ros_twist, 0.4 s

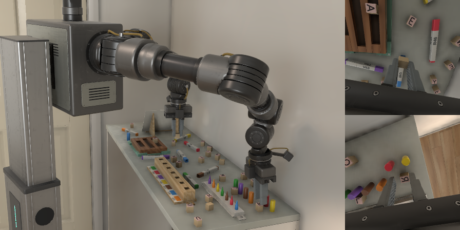R 397 -541 41, 9 -4 -100, -41 -91 0, 29. L 508 4 85, 0 0 -100, 89 -46 0, 19. Base. Camera -524 -1244 597, 60 75 -26, 78 -62 3

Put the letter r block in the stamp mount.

right_twist: {linear: {x: 0.000, y: 0.000, z: 0.000}, angular: {x: 0.00, y: 0.00, z: 0.00}}
right_gripper: {position: 0.029}
left_twist: {linear: {x: -0.080, y: 0.180, z: -0.029}, angular: {x: 0.01, y: 0.00, z: 0.30}}
left_gripper: {position: 0.008}
cmd_vel: {linear: {x: 0.000, y: 0.000}, angular: {z: 0.000}}
